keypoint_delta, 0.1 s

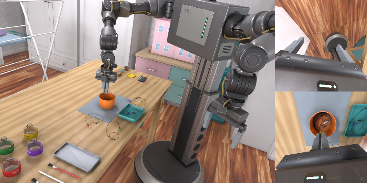R -111 588 1086, 0 100 0, 98 0 -20, 5. L 352 443 595, 0 100 0, -56 0 83, 110. Base. Camera 693, 6 46 88, 99 -13 0

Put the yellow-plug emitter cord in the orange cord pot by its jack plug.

R501534510506500501496500500 L500500500 B500500500
